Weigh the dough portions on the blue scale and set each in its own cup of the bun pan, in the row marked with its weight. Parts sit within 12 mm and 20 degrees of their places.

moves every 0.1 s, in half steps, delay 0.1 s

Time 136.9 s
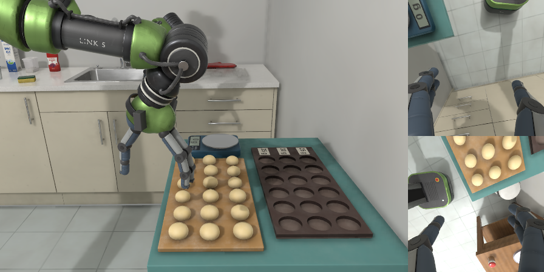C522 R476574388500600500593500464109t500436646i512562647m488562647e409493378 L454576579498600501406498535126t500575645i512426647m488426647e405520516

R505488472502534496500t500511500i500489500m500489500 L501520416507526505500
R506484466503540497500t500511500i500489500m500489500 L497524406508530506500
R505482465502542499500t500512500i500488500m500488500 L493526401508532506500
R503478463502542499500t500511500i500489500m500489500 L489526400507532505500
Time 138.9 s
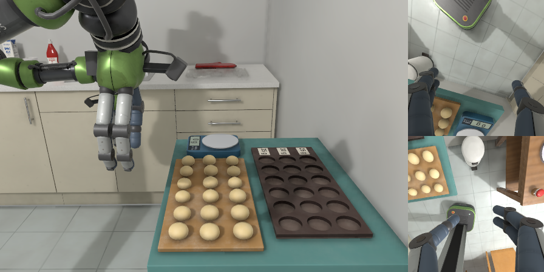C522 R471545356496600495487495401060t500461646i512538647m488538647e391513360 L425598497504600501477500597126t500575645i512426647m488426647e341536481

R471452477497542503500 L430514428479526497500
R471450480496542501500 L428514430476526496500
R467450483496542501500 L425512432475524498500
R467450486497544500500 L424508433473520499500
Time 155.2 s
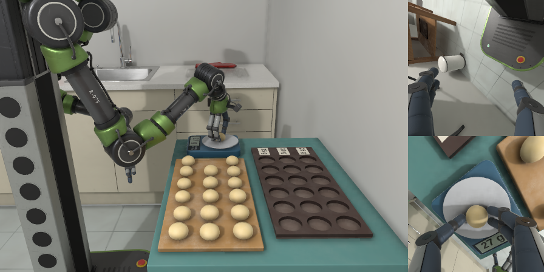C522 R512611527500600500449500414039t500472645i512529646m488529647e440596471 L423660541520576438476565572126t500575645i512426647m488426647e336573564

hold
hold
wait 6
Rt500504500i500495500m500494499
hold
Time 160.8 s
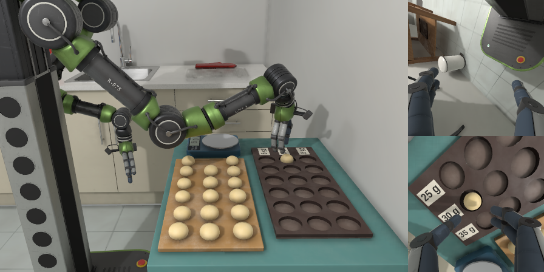C522 R559606496500600500449500414054t500464645i512535646m488535646e469582465 L423660541520576438476565572126t500575645i512426647m488426647e336573564

R400492487
R392500486
R388502487
R389504486
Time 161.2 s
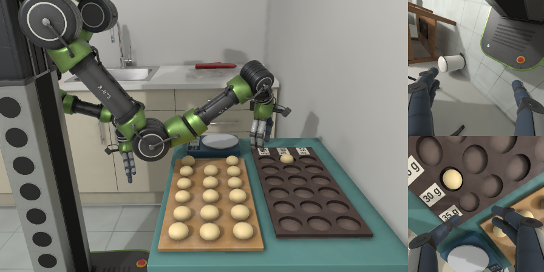C522 R540605494500600500449501414055t500463645i512535646m488536646e455591462 L423660541520576438476565572126t500575645i512426647m488426647e336573564

R396506488
R419510490
R444514492
R471514496
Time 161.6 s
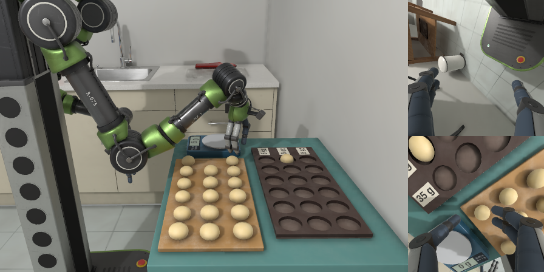C522 R523606492501600500449501414055t500463645i512535646m488536646e442597460 L423660541520576438476565572126t500575645i512426647m488426647e336573564

R486512499
hold
hold
hold
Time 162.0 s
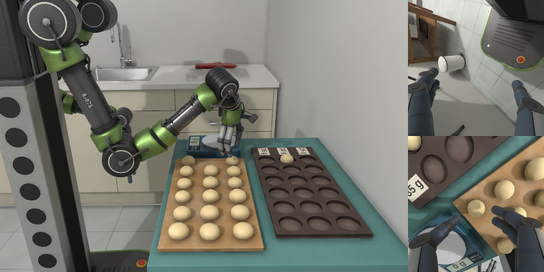C522 R520608492500600500449500414055t500463645i512535646m488536646e440598460 L423660541520576438476565572126t500575645i512426647m488426647e336573564

R499516498t500504500i500496500m500496500
R499532498m500495500
R499542498t500504500i500496500
R499540498t500504500i500496500m500496500
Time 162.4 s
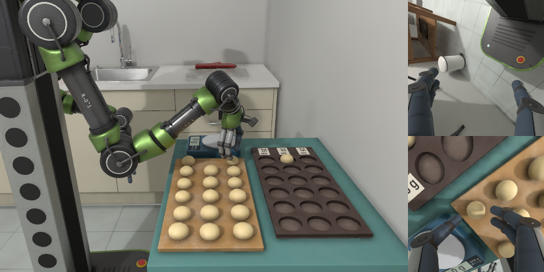C522 R520612491500600500449500414049t500466645i512533646m488533646e439598459 L423660541520576438476565572126t500575645i512426647m488426647e336573564

R499530498t500504500i500496500m500496500
R499520498t500503500i500498500m500498500
R500510500i500498500m500498500
Rt500502500i500498500m500498500
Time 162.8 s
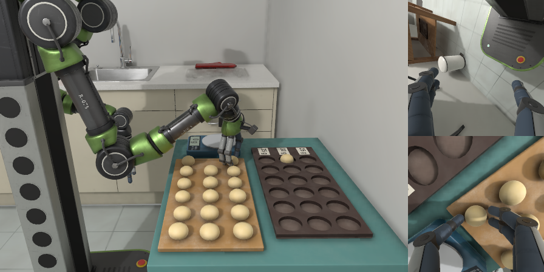C522 R520617491500600500449500414042t500470645i512529646m488529646e436599459 L423660541520576438476565572126t500575645i512426647m488426647e336573564

Rt500501500m500499500
Rt500503500m500498500
Rt500499500i500501500m500501500
Rt500503500i500497500m500497500
Rt500504500i500496500m500496500
hold
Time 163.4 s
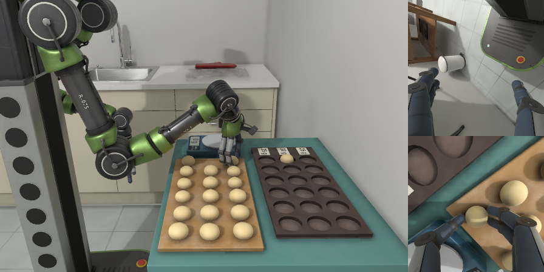C522 R521618491500600500449500414036t500473645i512526646m488526646e436599459 L423660541520576438476565572126t500575645i512426647m488426647e336573564

Rt500499500i500501500m500496500
Rt500501500i500499500m500499500
Rt500504499i500497499m500498499
Rt500509498i500494499m500496499
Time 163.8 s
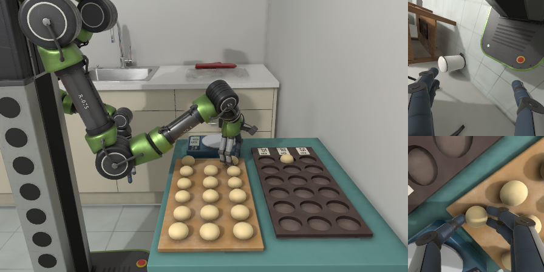C522 R521618491500600500449500414034t500474645i512526646m488524646e436599459 L423660541520576438476565572126t500575645i512426647m488426647e336573564

Rt500506498i500496499m500497499
R499496498i500495499m500496499
R497488500t500505499
R498474504
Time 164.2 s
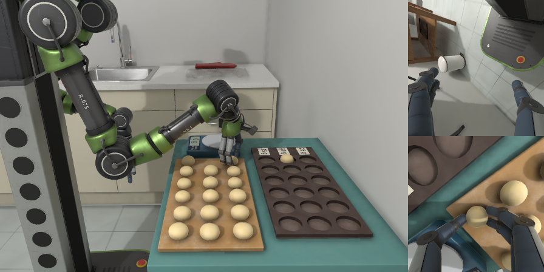C522 R520617491500600500449500414032t500476645i512525646m488524646e436599459 L423660541520576438476565572126t500575645i512426647m488426647e336573564

R496454514
R493440529
R485442554
R480454579t500505499i500495499m500495499
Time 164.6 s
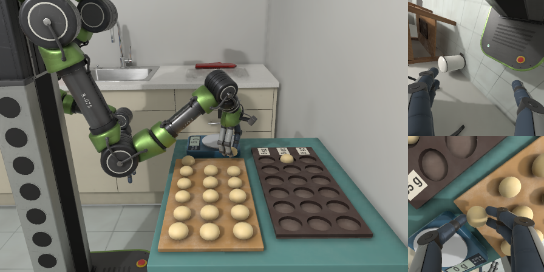C522 R519608496500600500449500414031t500476645i512525646m488524646e440598461 L423660541520576438476565572126t500575645i512426647m488426647e336573564

R477472594
R474488600i500494499
R474500600t500505499
R474508594t500506499
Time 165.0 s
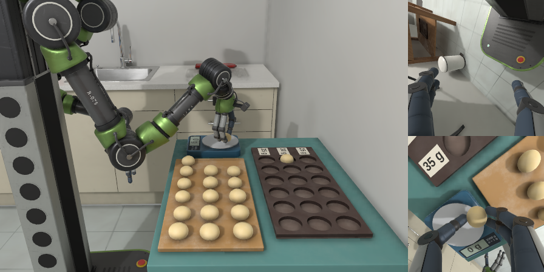C522 R515605514500600500449500414030t500476645i512524646m488523646e441596467 L423660542520576438476565572126t500575645i512426647m488426647e336573564

R480520579
R485528560
R490528535t500506498m500495499
R494522515i500494499m500494499
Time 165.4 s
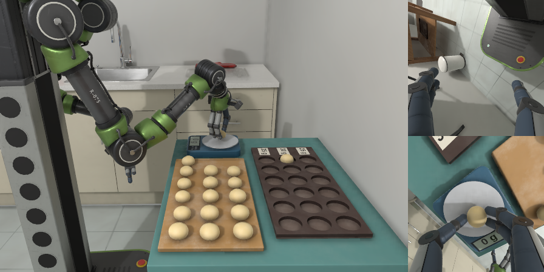C522 R512609526500600500449500414029t500477645i512524646m488523646e440596471 L423660542520576438476565572126t500575645i512426647m488426647e336573564

Rt500507498
R499506498
R499500498
hold
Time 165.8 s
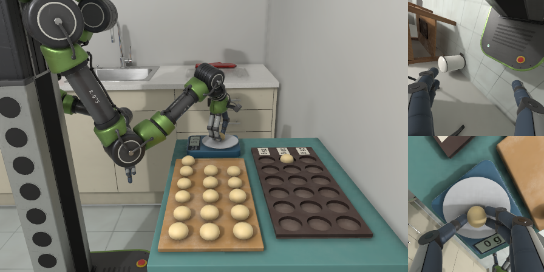C522 R512611527500600500449500414028t500478645i512523646m488522646e439596471 L423660541520576438476565572126t500575645i512426647m488426647e336573564

hold
R499500498499502498500t500503499i500497499m500498499
R499502498t500499500i500501500m500501500
Rt500498500i500502500m500502500
Rt500497500i500503500m500503500
Rt500496500i500504500m500504500
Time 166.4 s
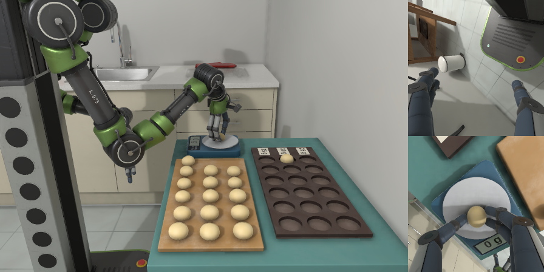C522 R512611527500600500448500414030t500476645i512524647m488523646e439596471 L423660541520576438476565572126t500575645i512426647m488426647e336573564

R499498498i500504500m500504500
Rt500497500
Rt500498500i500501500m500502500
Rt500498500
